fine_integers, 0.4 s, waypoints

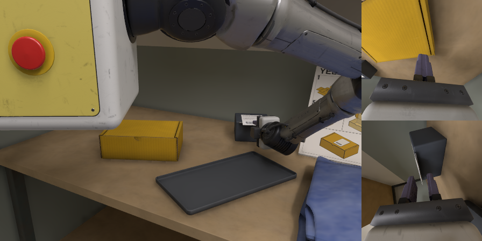R 528 -473 77, 98 9 -18, -18 -2 -98, 26. L 587 0 147, -2 -14 -99, 53 84 -13, 0. Base. Camera -416 -222 417, 95 1 -31, 0 -100 -1
52800,-47317,7743,-13910,12636,-10580,2600,58719,-14,14661,8598,29904,-2171,0,0,0,0

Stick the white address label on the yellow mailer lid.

56487,-47006,7868,-13669,12816,-10745,2600,58806,14,14696,8607,29897,-2156,0,22,-31,10
